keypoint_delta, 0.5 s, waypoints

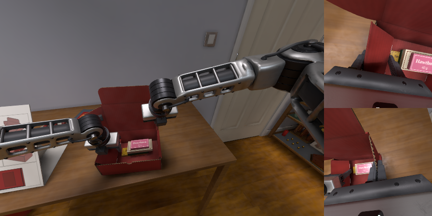R -18 315 373, -10 85 52, 98 -2 21, 2. L -221 451 336, -3 95 31, 99 0 10, 60. Base. Head -14 34. Camera 493, 0 56 83, 100 0 0

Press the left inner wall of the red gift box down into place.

R499499500507501501499501499 L484513499457499496549500505 B499500500 E500500
